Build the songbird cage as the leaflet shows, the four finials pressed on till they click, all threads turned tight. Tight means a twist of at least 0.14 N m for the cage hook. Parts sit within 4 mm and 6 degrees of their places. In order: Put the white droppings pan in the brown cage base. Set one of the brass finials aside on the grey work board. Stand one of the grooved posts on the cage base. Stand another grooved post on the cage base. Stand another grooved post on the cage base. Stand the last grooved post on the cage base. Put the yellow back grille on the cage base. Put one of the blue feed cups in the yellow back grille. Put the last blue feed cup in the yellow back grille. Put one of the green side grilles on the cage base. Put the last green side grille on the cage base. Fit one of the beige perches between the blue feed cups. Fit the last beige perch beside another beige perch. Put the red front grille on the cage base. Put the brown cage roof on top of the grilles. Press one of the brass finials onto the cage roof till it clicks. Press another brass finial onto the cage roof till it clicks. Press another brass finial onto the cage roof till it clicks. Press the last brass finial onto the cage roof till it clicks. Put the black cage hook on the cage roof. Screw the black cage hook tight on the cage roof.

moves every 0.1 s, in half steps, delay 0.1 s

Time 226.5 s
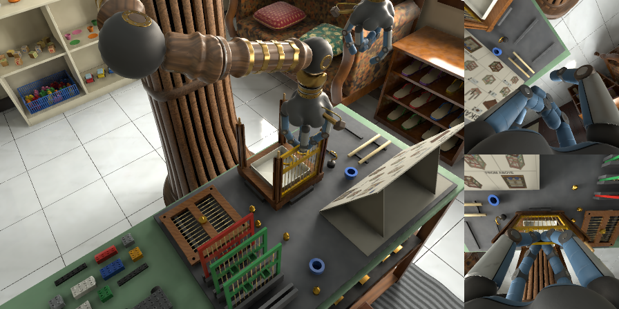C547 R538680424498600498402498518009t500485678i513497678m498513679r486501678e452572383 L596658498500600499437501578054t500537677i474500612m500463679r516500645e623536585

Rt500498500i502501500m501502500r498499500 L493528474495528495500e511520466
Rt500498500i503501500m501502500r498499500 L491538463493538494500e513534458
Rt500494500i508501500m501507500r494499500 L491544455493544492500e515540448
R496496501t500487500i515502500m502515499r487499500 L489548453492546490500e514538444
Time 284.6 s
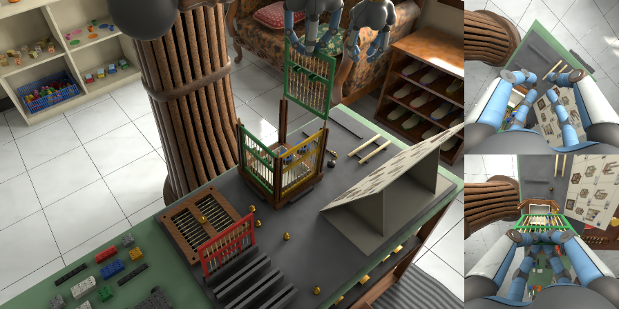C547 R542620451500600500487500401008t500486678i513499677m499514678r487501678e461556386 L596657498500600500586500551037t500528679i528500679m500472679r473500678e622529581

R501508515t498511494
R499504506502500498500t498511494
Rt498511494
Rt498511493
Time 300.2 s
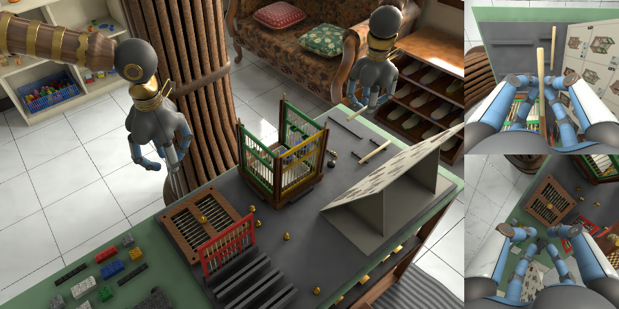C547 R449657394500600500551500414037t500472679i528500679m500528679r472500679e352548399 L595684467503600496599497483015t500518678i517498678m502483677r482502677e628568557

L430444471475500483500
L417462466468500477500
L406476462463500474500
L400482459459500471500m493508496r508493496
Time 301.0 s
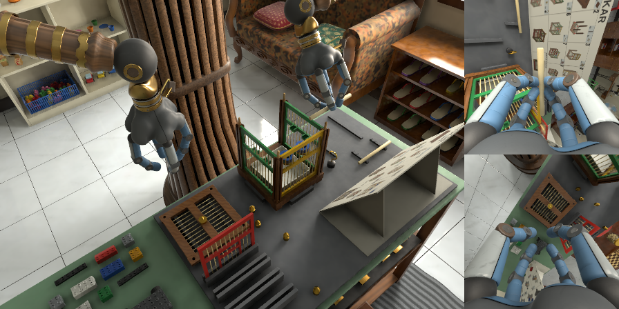C547 R449657394500600500551500414037t500472679i528500679m500528679r472500679e352548399 L560666449535579450590457495015t500518678i517498677m502483677r482501677e622586535

L404488462457500471500
L417494468461500471500m492509496
R501498504 L441506481468500477500
L461514492475500483500e446564473
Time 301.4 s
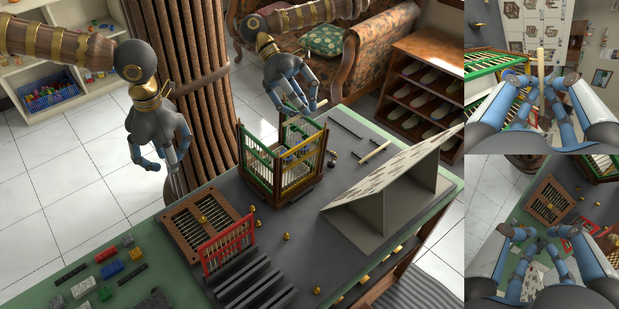C547 R449657394500600500551500414037t500472679i528500679m500528679r472500679e352548399 L540662439550552430579440511015t500518678i517498677m502483677r482501677e605605508

L468516495477500483500e455596529
L471526502475500481500e451606549
L472542506470500477500e448592542
L478550510472502480500e455572538
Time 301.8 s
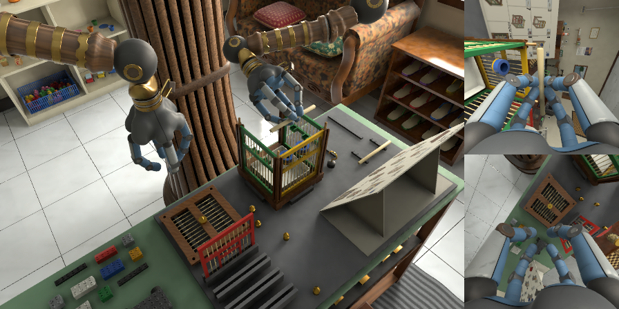C547 R449657394500600500551500414037t500472679i528500679m500528679r472500679e352548399 L532666437556531423570433524015t500518678i517498677m501483678r482501677e593623509

L487548512479502485500e469554539
L496536511488502491500e482538535
L500520508495500495500e490524529
L503508505e496512520
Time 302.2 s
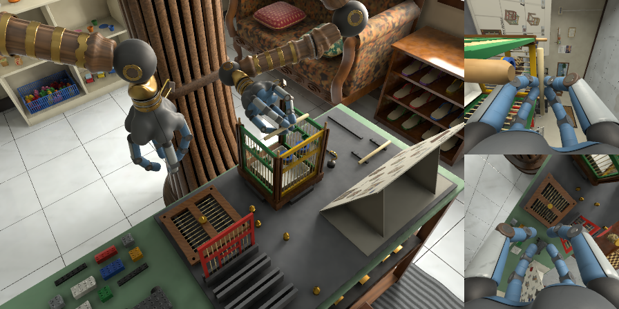C547 R449657394501600500551500414037t500472679i528500679m500528679r472500679e352548399 L529675438557511419562430535015t500518678i517498677m501483678r482501677e585636517

hold
hold
hold
L502502502500502500500e502504509
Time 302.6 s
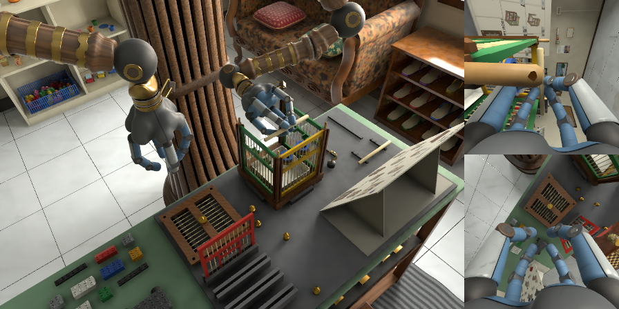C547 R449657394500600500551500414037t500472679i528500679m500528679r472500679e352548399 L529676439558510419562430535015t500518678i517498677m501483678r482501677e584638520

L504506503502502498500e503508517
L505512503503502496500e500510520
L504518503503502496500e495512523
L502528502e489520534
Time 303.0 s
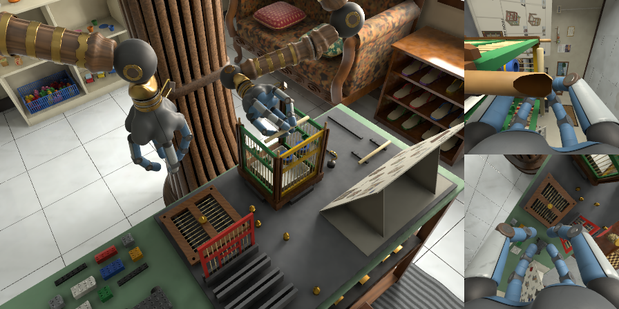C547 R449657394500600500551500414037t500472679i528500679m500528679r472500679e352548399 L529677438557511419561428534015t500518678i517498677m501483678r482501677e585640523

L500536502e483528543
L502544502e480532547
L501550504e477530542
L499548504e480522527
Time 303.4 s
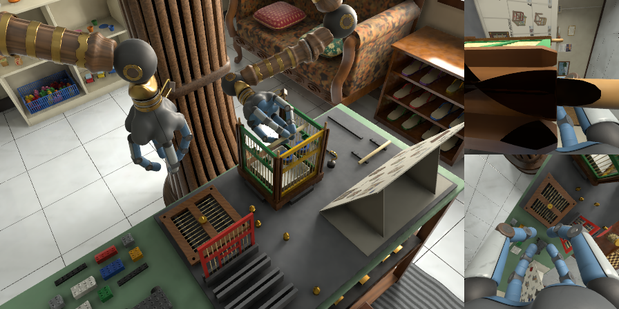C547 R449657394500600500551500414037t500472679i528500679m500528679r472500679e352548399 L530685438557511419560428533015t500518678i517498677m501483678r482501677e581645532

L499540504
L502530502
L502522502500500500500
L502514502
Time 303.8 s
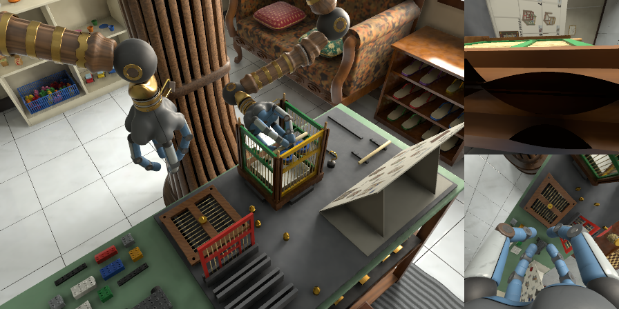C547 R449657394500600500551500414037t500472679i528500679m500528679r472500679e352548399 L530695438557510418560428533015t500518678i517498677m501483678r482501677e578649535

L499508504
L499504504
hold
hold
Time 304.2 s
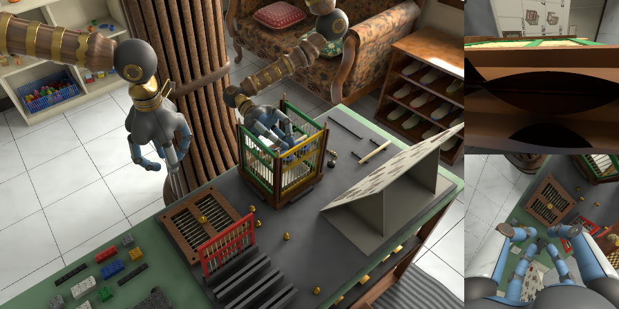C547 R449657394500600500551500414037t500472679i528500679m500528679r472500679e352548399 L529697438557510419560428533015t500518678i517498677m501483678r482501677e577650535

hold
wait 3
L504498503
Lt501493496i492508496m492509494r508492495
hold
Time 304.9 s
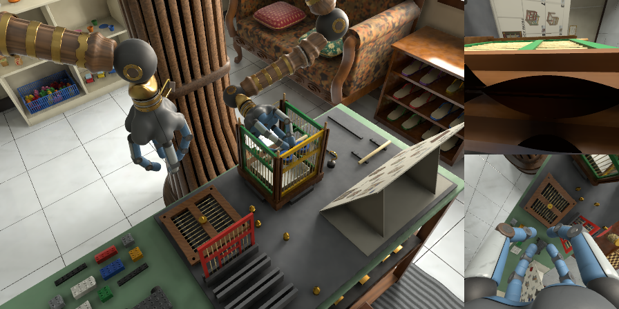C547 R449657394500600500551500414037t500472679i528500679m500528679r472500679e352548399 L530697438557510419560428533015t500518678i517498677m501483678r482501677e577649535

hold
Lt501496498i496504498m496505498r504496498
Lt500500501i500500499m500500501r500500501
L500500502t500501500i501500500m500499500r499500500
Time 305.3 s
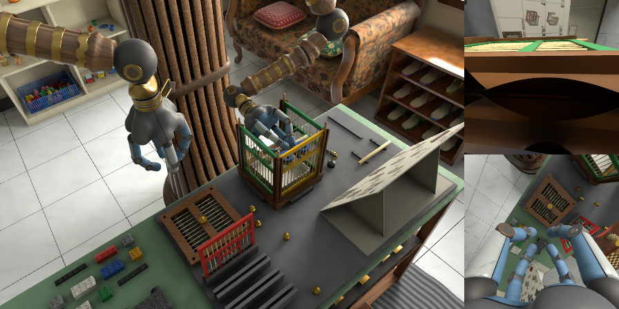C547 R449657394500600500551500414037t500472679i528500679m500528679r472500679e352548399 L530697438557510419560428533015t500518678i518497678m502483678r482501677e577649535

Lt500502500i502501500m499499500r498500500
Lt500502499i502501500m499498500r498499500
Lt500503500i503501500m499497500r497499500
Lt500508500i507501500m499491500r492498500
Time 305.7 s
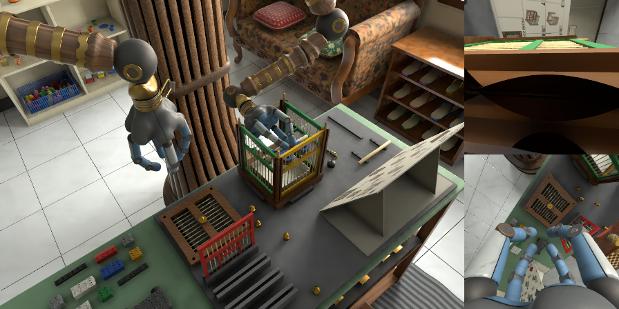C547 R449657394500600500551500414037t500472679i528500679m500528679r472500679e352548399 L530697438557510419560428533020t500521678i520498678m502481678r480502678e577649535

Lt500508501i507502501m499492501r491498501
Lt500505500r494499501
Li503501501m499497501
L499498504
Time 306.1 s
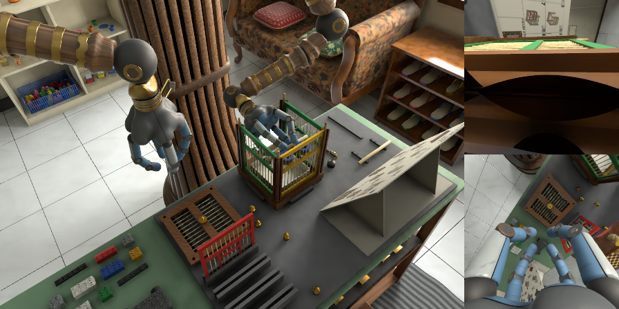C547 R449657394500600500551500414037t500472679i528500679m500528679r472500679e352548399 L530697438557510419560428533035t500528678i527500678m501473679r472500678e577649535

L498498508
L493496513
L488492520
L483480523502500502500
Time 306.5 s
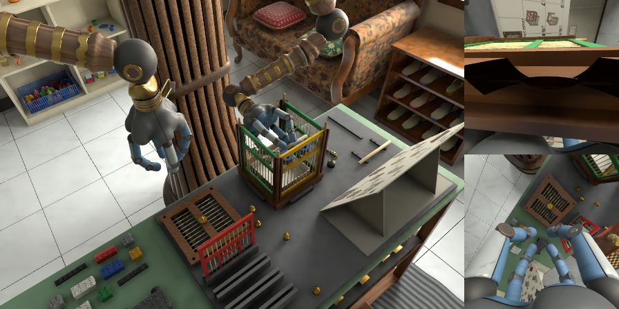C547 R449657394500600500551500414037t500472679i528500679m500528679r472500679e352548399 L529697440557510418560428533036t500528678i527500678m500472679r472500679e577649535

L481464523505500503500
L482444517509500506500
L484424509511500508500
L490412500514500511500e515490505
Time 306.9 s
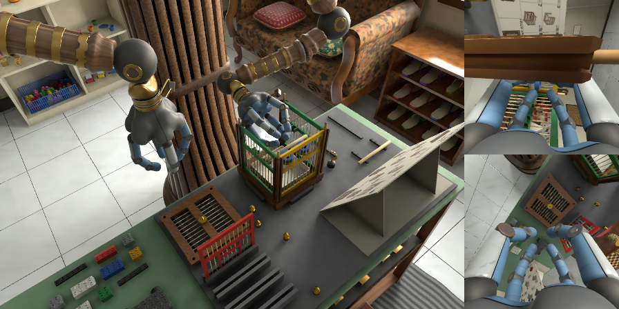C547 R449657394500600500551500414037t500472679i528500679m500528679r472500679e352548399 L524687444556517419563428529036t500528678i527500678m500472679r472500679e578649536

L501408496518498514500
L521420498521498517500
L540440502525500519500
L564462507530500523500
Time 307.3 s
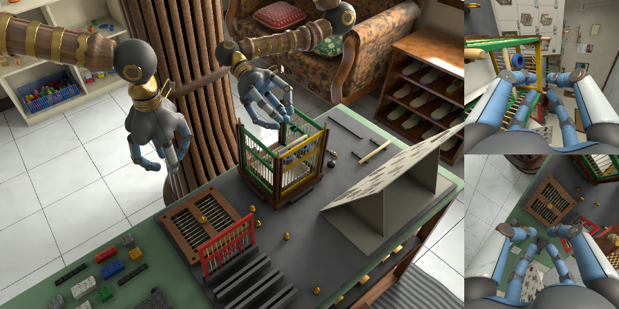C547 R449657394500600500551500414037t500472679i528500679m500528679r472500679e352548399 L526670443553536424572433518036t500528678i527500678m500472679r472500679e583646538

L587482514535498526500e554464562
L598496518537498526500e554460573
L598502520537500528500e550458572
L596506520537500528500e532470570
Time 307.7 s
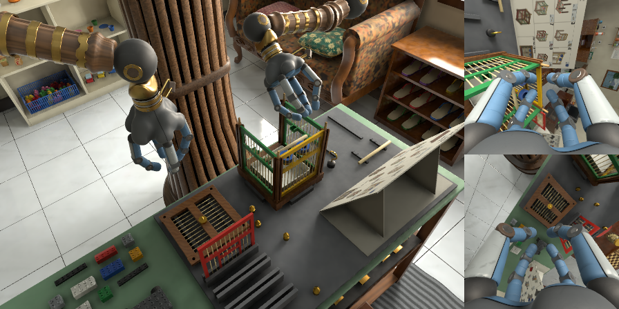C547 R449657394500600500551500414037t500472679i528500679m500528679r472500679e352548399 L548668447542568440585447500036t500528678i527500678m500472679r472500679e597635554

L596506518537498528500e518480559
L598506518537498528500e520476539
L602508519539498529500e528466520
L604510520539498529500e532462505
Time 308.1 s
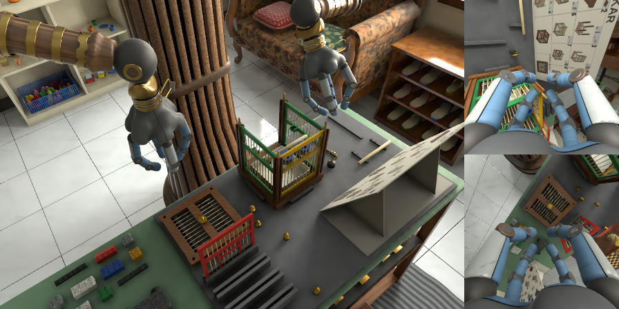C547 R449657394500600500551500414037t500472679i528500679m500528679r472500679e352548399 L567670450528588461593465490036t500528678i527500678m500472679r472500679e601631563

L606510520539500529500e530460492
L602514519539500529500
L592526519532498523500
L582542519525498517500
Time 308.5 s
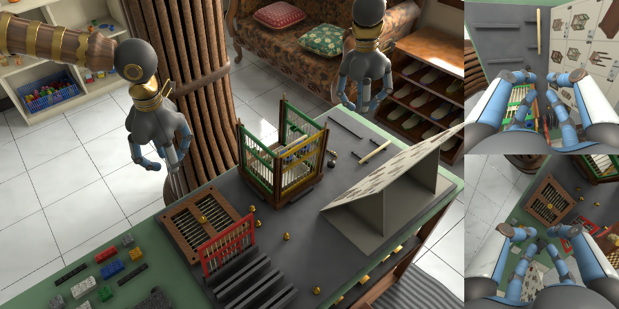C547 R449657394500600500551500414037t500472679i528500679m500528679r472500679e352548399 L589674455508599488598490483036t500528678i527500678m500472679r472500679e608623563

L569558521516500512500
L559572520509500506500
L551584521
L543586519
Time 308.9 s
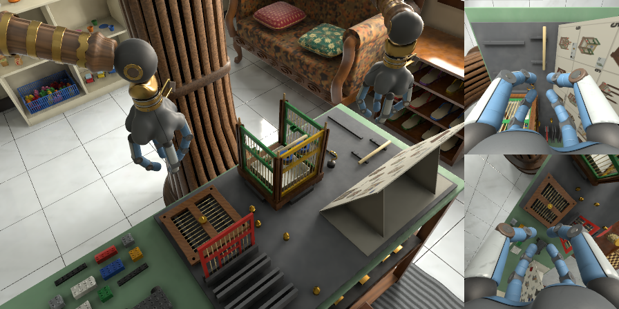C547 R449657394500600500551500414037t500472679i528500679m500528679r472500679e352548399 L604688459499600500599501483036t500528678i527500678m500472679r472500679e609621563

L535574518
L528556514
L516538510
L509522506
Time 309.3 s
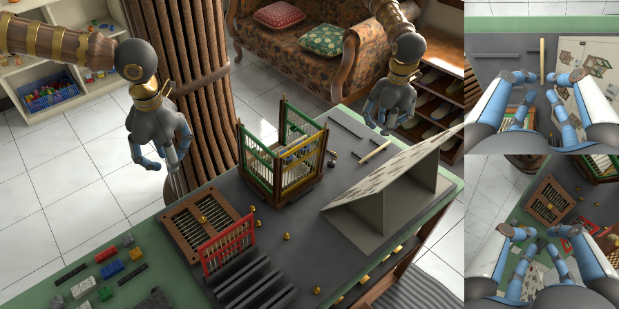C547 R449657394500600500551500414037t500472679i528500679m500528679r472500679e352548399 L612703462499600500599501483036t500528678i527500678m500472679r472500679e606625566

hold
L500500502
hold
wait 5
L498506502
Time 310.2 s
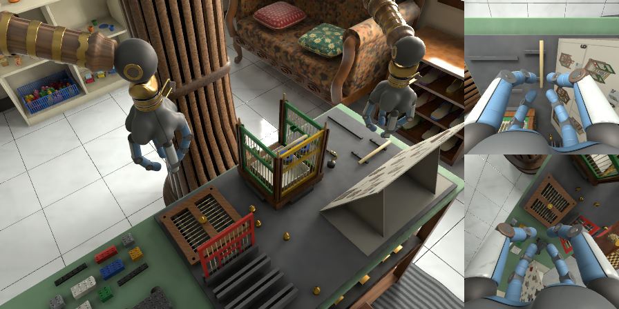C547 R449657394500600500551500414037t500472679i528500679m500528679r472500679e352548399 L612705462500600500599500483036t500528678i527500678m500472679r472500679e605626566

L498518502
L500536502
L502552502
L500568502
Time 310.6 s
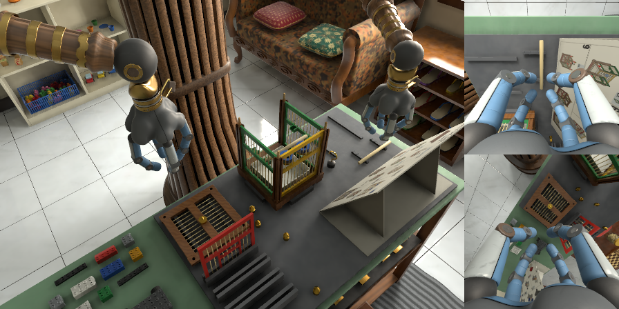C547 R449657394500600500551500414037t500472679i528500679m500528679r472500679e352548399 L612710462500600500599500483036t500528678i527500678m500472679r472500679e604627566

L500578502
L500574502
L497562504
L500542502
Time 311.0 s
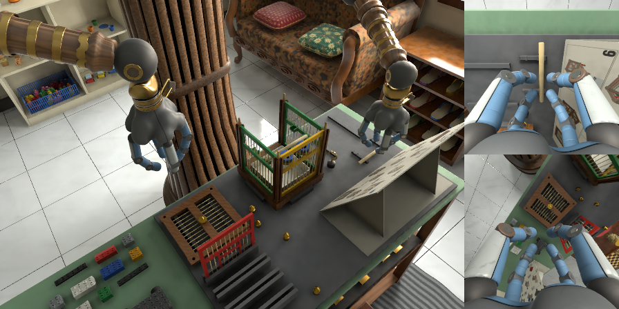C547 R449657394500600500551500414037t500472679i528500679m500528679r472500679e352548399 L612726462499600500599501483036t500528678i527500678m500472679r472500679e600633563

L500528502
L500514502
L500506502
hold
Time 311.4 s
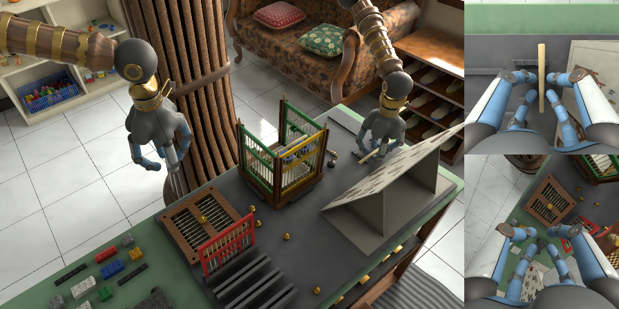C547 R449657394500600500551500414037t500472679i528500679m500528679r472500679e352548399 L612734462500600500599500483036t500528678i527500678m500472679r472500679e598635562

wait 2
Lt500496500i496500500m500505500r504500500
hold
Lt500496501i496500500m500505500r505500500
Lt500496501i495500500m500506500r505500500
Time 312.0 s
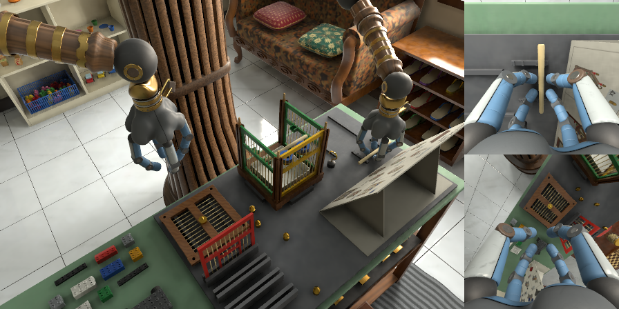C547 R449657394500600500551500414037t500472679i528500679m500528679r472500679e352548399 L612734462500600500599500483029t500525678i524500679m500476679r475500679e598635562

Lt500496500m500505500r505500500
Lt500494500i495500500m500506500r505500500
Lt500494500i495500500m500503500r505500500
Lt500499499i499501499m500503498r501500499
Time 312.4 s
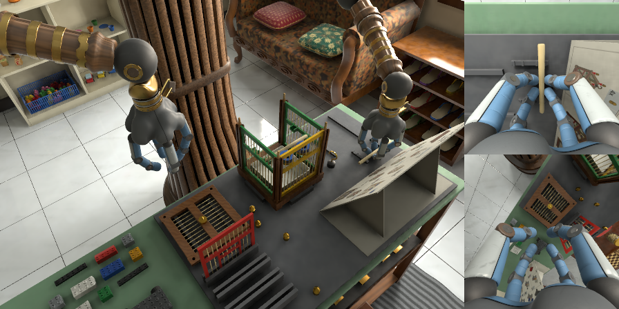C547 R449657394500600500551500414037t500472679i528500679m500528679r472500679e352548399 L612734462500600500599500483021t500521679i521499679m500480680r479500679e598635562

Lt500497498i495501497m499507496r505499497
Lt500494495i490501494m499512493r509499494
Lt500492496i488501494m499512494r511498494
Lt500493496
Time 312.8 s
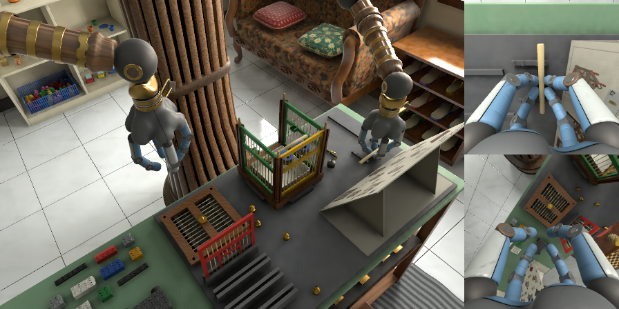C547 R449657394500600500551500414037t500472679i528500679m500528679r472500679e352548399 L612734462500600500599500483017t500519679i519499678m501482678r481501678e598635562

Li492504496m496508496
L500494502i493506496m495508496r508496496
L498484502r508495496
L493472503i493507496m494508496
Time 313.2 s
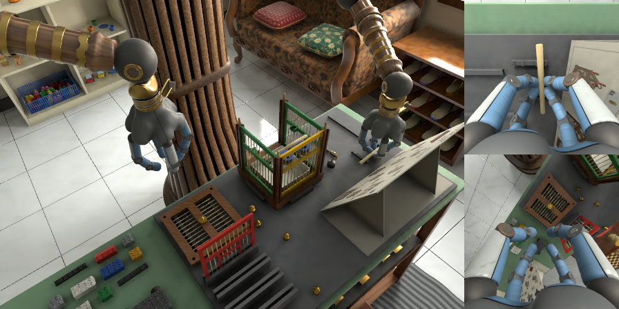C547 R449657394500600500551500414037t500472679i528500679m500528679r472500679e352548399 L612733462500600500599500483014t500518678i516497677m503485677r483502677e598635562

L486458499
L476442497
L464428495e517480497
L457418491t500493496i493508496m493508496r508494496
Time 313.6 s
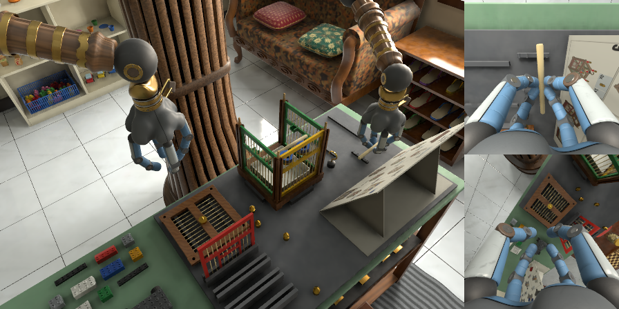C547 R449657394500600500551500414037t500472679i528500679m500528679r472500679e352548399 L609724461500600499599500483014t500518678i516497677m503485678r483502677e599633564

L453412490
L449410489
L447410489
L447412489i493509496m492508495r509493495
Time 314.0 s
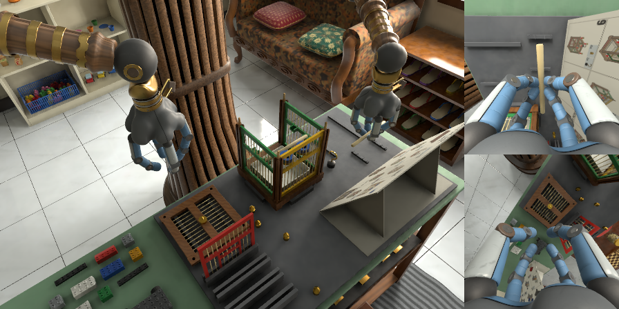C547 R449657394500600500551500414037t500472679i528500679m500528679r472500679e352548399 L599705459501600499599499484014t500518678i517497677m502484678r483502677e603629564

L449412489
L447412489
L443418488m492508496r508492496e527466459
L437430489e536448452
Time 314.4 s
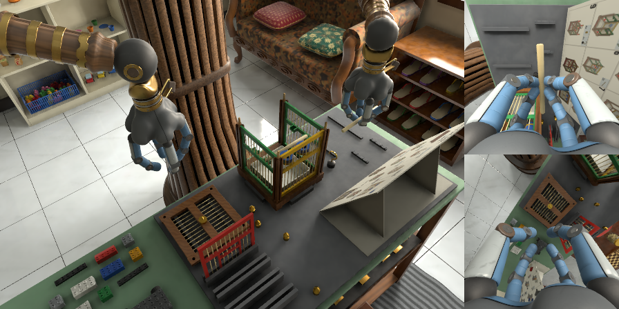C547 R449657394500600500551500414037t500472679i528500679m500528679r472500679e352548399 L588686456501600499599499483014t500518678i517498677m502484677r483502677e605626560

L428444491e539438449
L418458493e526454446
L407474493e517460438
L399486493e504476433
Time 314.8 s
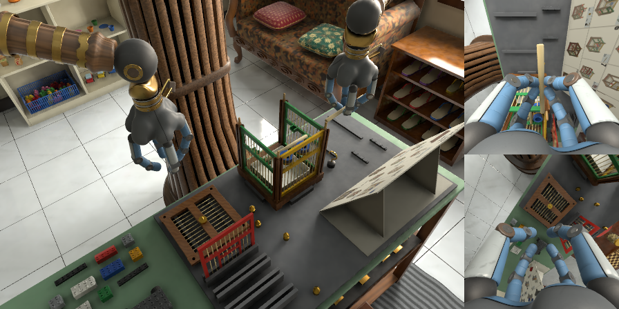C547 R449657394500600500551500414037t500472679i528500679m500528679r472500679e352548399 L572673454501600499599499484014t500518678i517498677m502484678r483502677e613615550

L397492493e490496432
L396494491e492484423
L398496489e487486418
L400500489e472506421
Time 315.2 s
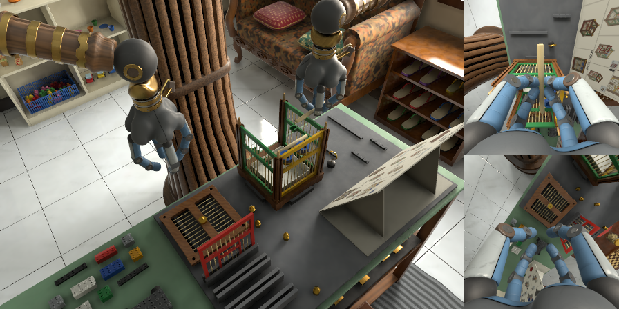C547 R449657394500600500551500414037t500472679i528500679m500528679r472500679e352548399 L549671452501600500599499484014t500518678i517498677m502484678r483502677e612610534

L404504490
L416506491
L434508492
L452510496
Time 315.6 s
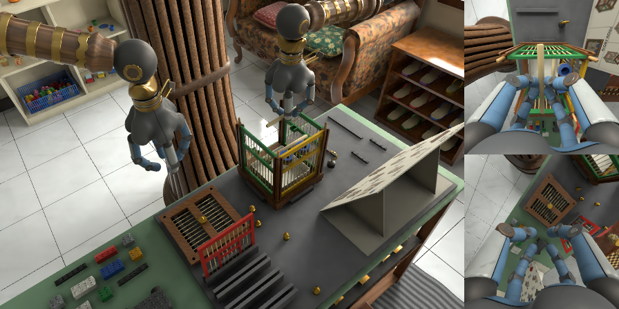C547 R449657394500600500551500414037t500472679i528500679m500528679r472500679e352548399 L528672449500600500599500483014t500518678i517498677m502484678r483502677e605613518

L472510498
L489508502
L497504504
hold
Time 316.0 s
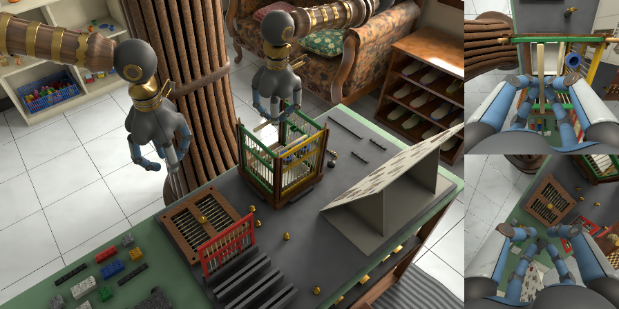C547 R449657394500600500551500414037t500472679i528500679m500528679r472500679e352548399 L521674448500600500599500483014t500518678i517498677m502484678r483502677e601616514

hold
hold
L500502502500502500500
L499506504500502502500
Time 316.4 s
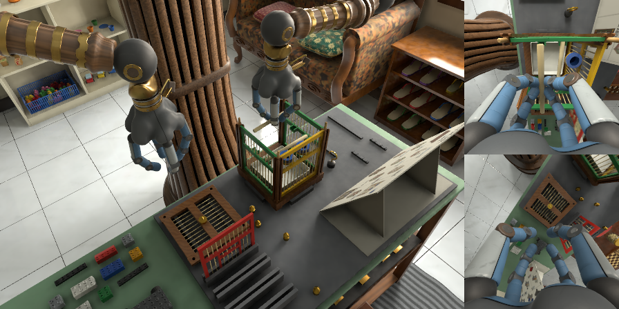C547 R449657394500600500551500414037t500472679i528500679m500528679r472500679e352548399 L521674448500600500599500483014t500518678i517498677m502484678r483502677e601616514

L501514504498504502500
L502522502498504502500
L502528502
L501536504
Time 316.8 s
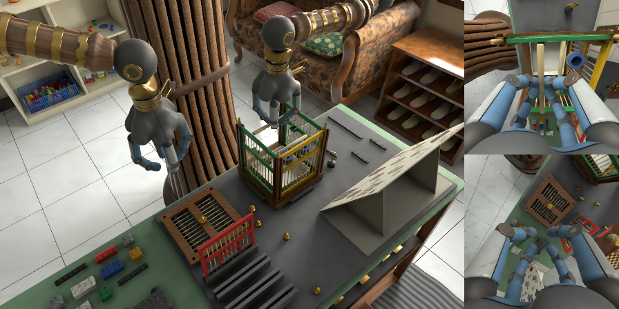C547 R449657394500600500551500414037t500472679i528500679m500528679r472500679e352548399 L521678448499600499598501481014t500518678i517498677m502484678r483502677e601617515

L500544502
L500548502
L502546502
L501540504
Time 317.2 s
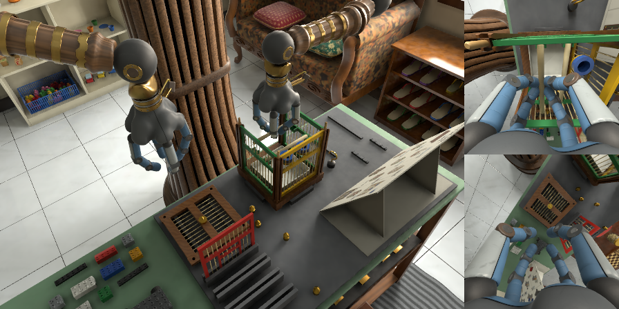C547 R449657394500600500551500414037t500472679i528500679m500528679r472500679e352548399 L521689448499600499598501481014t500518678i517498677m502484678r483502677e600620517

L501530504
L501520504
L500512502
L500508502
